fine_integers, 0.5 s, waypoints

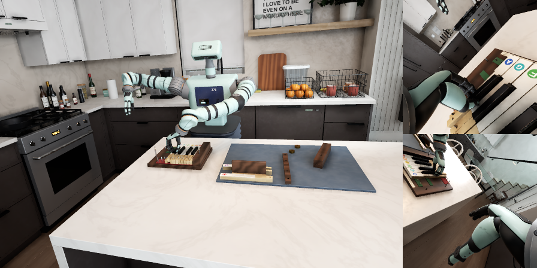R 408 -392 1121, 0 0 -100, 97 25 0, 81, tips 13 -10 103, 20 89 104, 5 90 105. L 578 -64 964, -2 -3 -100, -4 100 -3, 6, tips 12 -29 104, 20 -48 105, 6 -48 105. Base. Camera 1664 453 1450, -90 -30 -33, -29 95 -8
40771,-39180,112124,19207,24857,-3,8060,1272,-1028,10326,1992,8891,10438,535,8978,10523,57757,-6414,96438,581,-31201,501,611,1192,-2914,10416,2031,-4778,10512,585,-4790,10535,0,0,0

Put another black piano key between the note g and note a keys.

40789,-39196,112120,19205,24855,-16,8060,1238,-1038,10269,1999,8901,10440,570,9002,10503,57735,-6430,96312,574,-31190,514,1383,1176,-2461,10416,2035,-5144,10537,567,-5124,10553,-2,-14,-1
